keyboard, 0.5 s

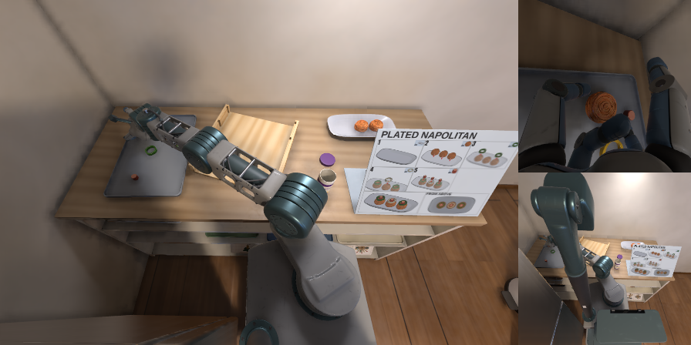R -496 667 638, -50 72 48, 69 0 73, 71, tips 0 -45 157, 100 0 155, 0 45 157, 24 0 99. Base. Head 0 58. Camera 700, 0 84 54, 100 0 0

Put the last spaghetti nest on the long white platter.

> f1 x4 thumb 0 7 0 middle 0 -6 1
